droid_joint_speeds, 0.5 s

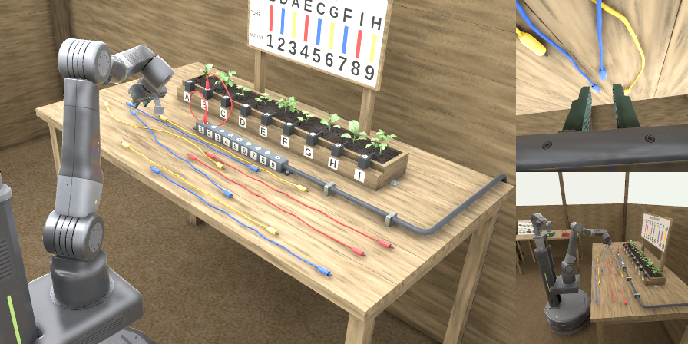R joints -32 28 71 39 54 118, 540 375 66, 14 69 -71, -98 20 0, 24. Torso joints 187. Base. Camera -504 -1163 866, 63 59 -50, 70 -71 4

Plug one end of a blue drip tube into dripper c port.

[-0.09, 0.13, -0.07, -0.01, -0.11, 0.04, 0.78, 0.000, 0.000, 0.000, 0.000]
